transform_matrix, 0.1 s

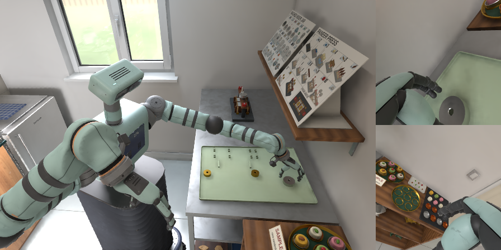R 456 -327 437, 0 0 -100, 100 0 0, 81, tips 13 -10 103, 18 89 104, 3 90 105. L 734 312 42, 0 0 -100, -98 -20 0, 66, tips 13 1 105, 20 -78 106, 5 -78 106. Base. Camera 678 -555 874, -39 72 -57, 89 45 -4
right matrix: 0.000 1.000 -0.004 0.456 1.000 0.000 -0.001 -0.327 -0.001 -0.004 -1.000 0.437; gripper: 0.081; thumb: 0.013 -0.010 0.103; index: 0.018 0.089 0.104; middle: 0.003 0.090 0.105
left matrix: 0.201 -0.980 0.003 0.734 -0.980 -0.201 0.004 0.312 -0.003 -0.004 -1.000 0.042; gripper: 0.066; thumb: 0.013 0.001 0.105; index: 0.020 -0.078 0.106; middle: 0.005 -0.078 0.106
base: 0.000 0.000 0.000

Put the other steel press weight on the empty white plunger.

right matrix: 0.000 1.000 -0.003 0.456 1.000 0.000 -0.001 -0.327 -0.001 -0.003 -1.000 0.437
left matrix: 0.201 -0.980 0.003 0.735 -0.980 -0.201 0.004 0.312 -0.004 -0.004 -1.000 0.033; gripper: 0.067; index: 0.020 -0.079 0.106; middle: 0.005 -0.079 0.106
